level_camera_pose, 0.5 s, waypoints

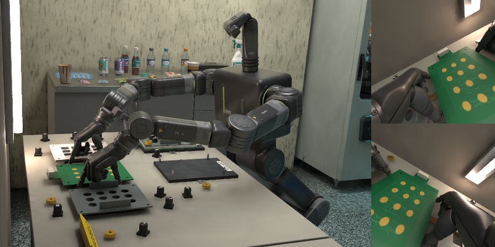R -295 549 1531, 8 98 -19, -93 1 -37, 72, tips 12 -12 123, 13 106 123, 6 44 74, -10 40 66, -21 39 60. L -225 548 1358, -8 98 19, 93 0 38, 72, tips 12 12 123, 13 -106 123, 7 -44 75, -10 -40 66, -22 -39 60. Base. Camera 568, 2 25 97, 100 -6 0
R426637633508598481407501463072t500500500i500500500m500500500r500500500l500500500 L444637589492598519593500538072t500500500i500500500m500500500r500500500l500500500 B500500500

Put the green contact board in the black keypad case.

R427627632508598481407500463072t507500501i504501500m500500501l500499500 L443627590492598519593500537072t506500501i504501501l501501500
